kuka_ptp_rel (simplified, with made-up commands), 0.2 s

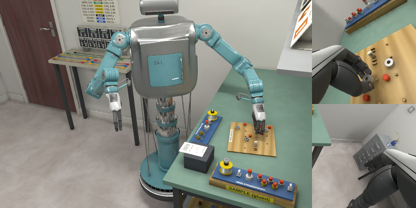R joints 31 35 -13 118 30 -96 26, 492 -283 1021, 0 0 -100, 100 0 0, 96, tips 15 -12 123, 21 106 124, 4 106 125. L joints 16 47 -14 93 40 -57 14, 500 404 871, 0 0 -100, -100 0 0, 15, tips 15 -32 124, 24 -61 126, 7 -63 125. Torso joints 370. Base. Camera 1696 -190 1778, -87 6 -49, 12 99 -7

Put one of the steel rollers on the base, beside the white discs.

R: PTP_REL {A1 0.06, A2 -0.04, A3 -0.06, A4 -0.02, A5 -0.04, A6 -0.03, A7 0.01}
L: PTP_REL {A1 -1.82, A2 -2.03, A3 -0.35, A4 9.02, A5 -7.15, A6 -6.54, A7 9.18}
L: GRIP(0.1)
